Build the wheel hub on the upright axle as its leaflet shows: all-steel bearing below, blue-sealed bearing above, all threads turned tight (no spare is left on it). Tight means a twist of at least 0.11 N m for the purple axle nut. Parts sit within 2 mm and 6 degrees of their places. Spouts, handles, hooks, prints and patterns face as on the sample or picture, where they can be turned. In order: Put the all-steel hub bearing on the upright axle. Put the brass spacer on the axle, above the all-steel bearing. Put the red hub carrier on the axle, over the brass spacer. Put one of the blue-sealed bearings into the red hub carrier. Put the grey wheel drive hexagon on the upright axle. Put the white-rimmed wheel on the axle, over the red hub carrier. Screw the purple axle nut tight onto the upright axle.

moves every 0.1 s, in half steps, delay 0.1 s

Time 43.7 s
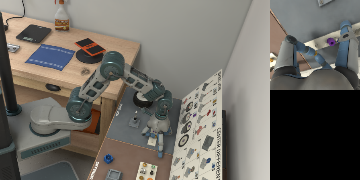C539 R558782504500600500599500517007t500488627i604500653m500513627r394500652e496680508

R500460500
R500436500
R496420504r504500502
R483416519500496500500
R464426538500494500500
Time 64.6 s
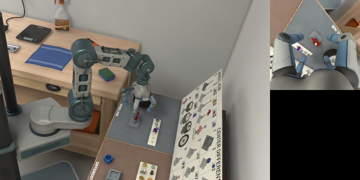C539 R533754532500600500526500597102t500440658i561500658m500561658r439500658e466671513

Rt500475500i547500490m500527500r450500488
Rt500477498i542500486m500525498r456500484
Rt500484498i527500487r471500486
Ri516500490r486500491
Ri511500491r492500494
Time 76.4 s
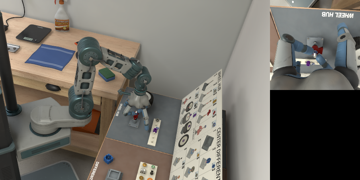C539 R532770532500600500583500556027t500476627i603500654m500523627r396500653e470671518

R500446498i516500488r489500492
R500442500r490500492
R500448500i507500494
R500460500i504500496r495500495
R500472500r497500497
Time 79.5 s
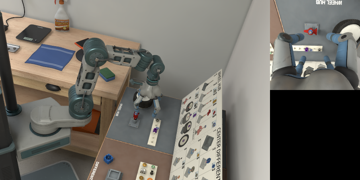C539 R546756535499600500584501555093t500445658i558500658m500557658r442500658e479673520

R526502505t500512500i488500500m500488500r512500500
R528504505t500512500i488500500m500488500r512500500
R528506503500502500500t500512500i488500500m500488500r513500500
R528506503t500512500i488500500m500488500r513500500
R526508503t500513500i488500500m500488500r513500500
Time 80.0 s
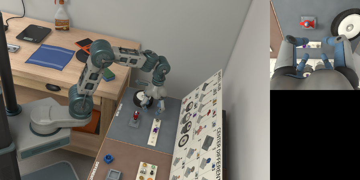C539 R553757535499600500585501553057t500464658i540500658m500540658r459500658e486675521

R524510505t500508500i488500500m500488500r513500500
R524514503t500506500i489500500m500489500r511500500
R522516503500502498500t500503500i494500500m500494500r506500500
R520520503i499500499m500499499r502500499
R516522503t500507497i492500496m500492496r509500496
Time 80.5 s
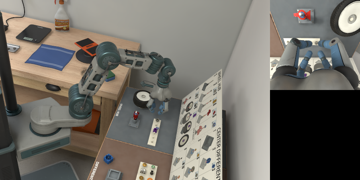C539 R560760536500600500585500553031t500475658i526500658m500526658r474500658e492678523

R514524503t500501500i498500500m500498500r502500500
R510524502
R508526502
R504528500
R502528500
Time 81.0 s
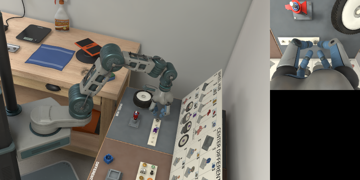C539 R563767537500600500585500553028t500477658i524500657m500524657r477500658e496680523

R500524500
R502518500
hold
R500502500
hold
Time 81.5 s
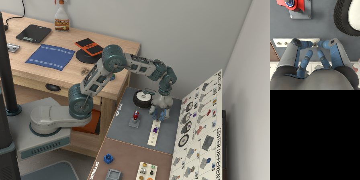C539 R563772537500600500585500553028t500477658i524500658m500524658r477500658e497681524

hold
R500514500
R500526500
R500532500
R500528500
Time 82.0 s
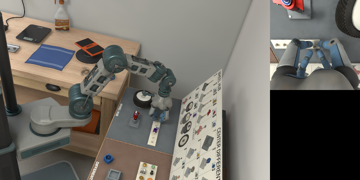C539 R563776537500600500585500553028t500477658i524500658m500524658r477500658e498682524

R498516500
hold
hold
R500500500t500505500i495500500m500495500r506500500
hold
Rt500506500i495500500m500495500r506500500
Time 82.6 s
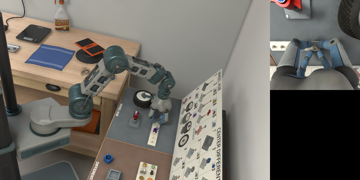C539 R563778537500600500585500553024t500479658i522500658m500522658r479500658e499682524

Rt500506500i495500500m500495500r506500500
Rt500506500i495500500m500495500r506500500
Rt500501500i495500500m500497500r501500500
Rt500504497i495500497m500494497r506500496
Rt500510494i486500492m500486492r515500491
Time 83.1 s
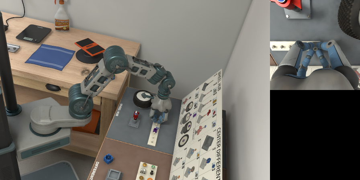C539 R563778537500600500585500553016t500484659i518500659m500518659r483500659e499682524

Rt500514492i481500488m500479488r521500488
Rm500480489
Ri482500490m500481489
Rt500512494
hold
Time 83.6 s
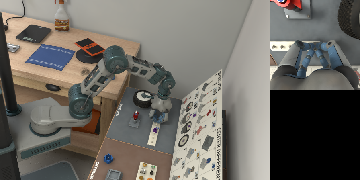C539 R563778537500600500585500553012t500485657i516500657m500516657r485500657e499682524

hold
R500486500
R500470500
R500450500
R494434500500498502500
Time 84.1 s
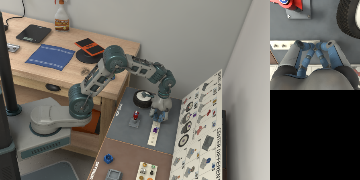C539 R563774537500600500585500553012t500485657i516500657m500516657r485500657e497681524

R476418497500486502500t500513493i481500489m500480488r521500488
R452414492500472500500t500514493i479500488m500478487r523500487
R423436486500456500500
R401466483500444502500
R399490485500442502500
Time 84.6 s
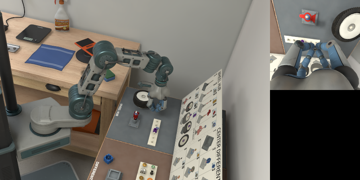C539 R551756535501600500570500571012t500485657i516500657m500516657r485500657e479673519

R411500486500448502500
R432502489500462502500
R456502492500474502500
R478502497
R492502500500496502500
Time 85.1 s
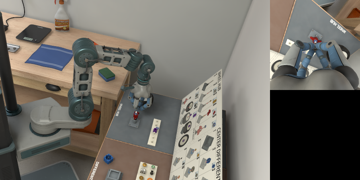C539 R533755532500600500540500591012t500485657i516500657m500516657r485500657e465671514

hold
hold
hold
R502510500
R502518500
R500520500
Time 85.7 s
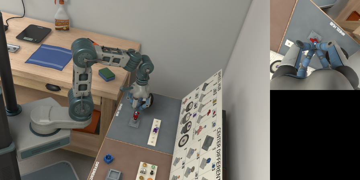C539 R533757532500600500540500592012t500485657i516500657m500516657r485500657e466671514

R498516500500502500500
R500510500500514500500
R500506500500530500500
R500504500500538500500
R500504500500538500500
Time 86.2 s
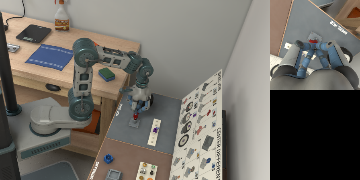C539 R532760532500600500553500585012t500485657i516500657m500516657r485500657e467671515

R500504500500536500500
R500502500500536500500
R500502500500538500500
R500504500500536500500
R500502500500522500500
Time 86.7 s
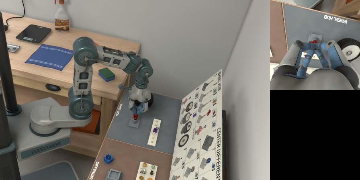C539 R532761532500600500578500563012t500485657i516500657m500516657r485500657e467671517

hold
hold
hold
R500506500500504500500
R500514500500506500500
R500518500498508500500
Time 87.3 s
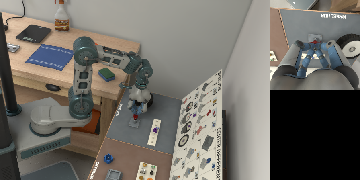C539 R532762532500600500583500556012t500485657i516500657m500516657r485500657e467671518

R500516500500508500500
R500514500
R500512500500502500500
R500510500m499478487
R500510500
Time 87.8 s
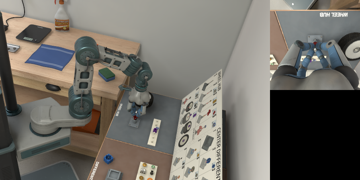C539 R532765532500600500585500552012t500485657i516500657m500516657r485500657e468671518

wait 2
R500504500t500511495i484500492m499483491r517500491
R500502500t500504498i495500497m500494497r506500497
R500500500t500499500i501500500m500501500r499500500
R500498500t500497500i503500500m500503500r497500500
R500488500t500495500i505500500m500505500r495500500
R500476500t500482499i517500499m500517499r482500499
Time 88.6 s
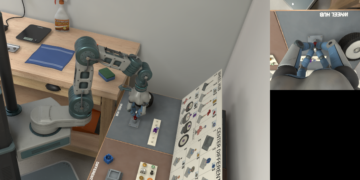C539 R532765532500600500585500552017t500483657i519500657m500519657r482500658e468671518

R500462500t500472500i528500500m500528500r472500500
R502454504t500465500i536500500m500535500r464500500
R509460526t500464500i538500500m500538500r462500500
R516472553t500468500i533500500m500533500r466500500
R521488571
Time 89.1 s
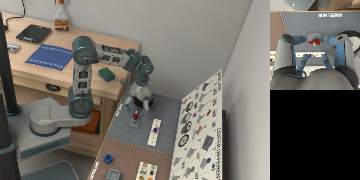C539 R533755536500600500585500552101t500439658i559500658m500559658r442500658e467671520

R524498577
R524502579r495500499
R524504581
R522506577
R521508569
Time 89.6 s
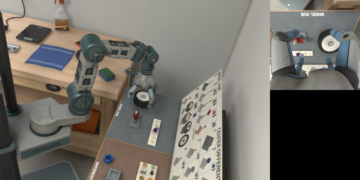C539 R540755556499600500585501552132t500424658i575500658m500575658r424500658e476673530

R517512557
R514516545
R509518528
R503518514
R502510504
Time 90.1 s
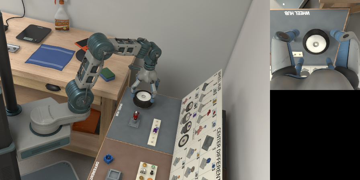C539 R543759568499600500585501552132t500424658i575500658m500575658r424500657e482675537

hold
hold
hold
R500516498
R500532498
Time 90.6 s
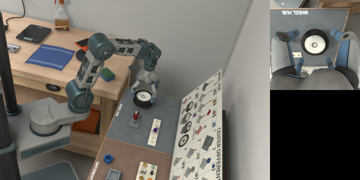C539 R543760569500600500585500552132t500424658i575500658m500575658r424500657e482675537

R500540498
R500538500
R500534500
R500528500
R500516500
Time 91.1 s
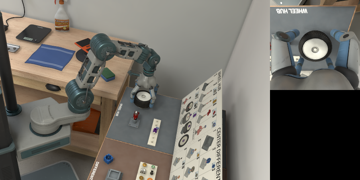C539 R544770568500600500585500552132t500424658i575500658m500575658r424500657e485677538

R500506500
hold
Rt500504500i495500500m500496500r505500500
hold
Rt500505500m500496500r505500500
Rt500505500i495500500m500496500r505500500
